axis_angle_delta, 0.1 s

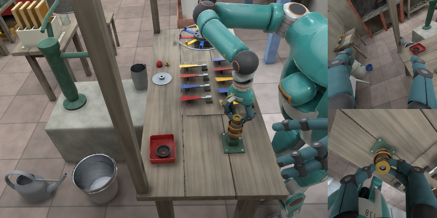R 353 -16 974, -2 0 -100, 40 -92 -1, 24, tips 0 -22 145, 12 20 146, -12 19 146. L 462 301 1268, 84 -33 -42, -50 -77 -39, 126, tips 0 75 145, 12 -74 147, -12 -74 147. Camera 715 518 1657, -13 -69 -71, -96 27 -9

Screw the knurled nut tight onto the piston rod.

right gripper: 1.0; thumb: 0.0 1.0 -0.3; index: 0.0 -0.7 -0.2; middle: 0.0 -0.6 -0.2
left position: 0.0 0.0 0.0
